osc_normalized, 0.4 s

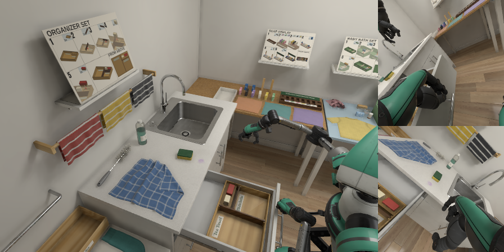R 556 -318 298, 0 1 -100, 99 11 0, 39, tips 15 9 116, 15 84 117, 6 43 74, -10 40 66, -22 39 59. L 279 -82 85, 11 -17 -98, -52 83 -20, 0, tips 15 -42 124, 24 -50 125, 6 -51 125, -10 -41 60, -21 -40 54. Base. Camera 486 764 1164, 31 -74 -59, -92 -40 1

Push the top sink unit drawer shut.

[0.000, 0.000, 0.000, 0.000, 0.000, 0.000, 0.17, 0.000, 0.000, 0.000, 0.000, 0.000, 0.000, 0.000, 0.000, 0.000, 0.000, 0.000, 0.000, 0.000, 0.000, 0.000, 0.072, 0.005, -0.005, 0.000, 0.000, 0.000, 1.00, 0.000, 0.000, 0.000, 0.000, 0.000, 0.000, 0.000, 0.000, 0.000, 0.000, 0.000, 0.000, 0.000, 0.000, 0.000, 0.000, 0.000, 0.000]
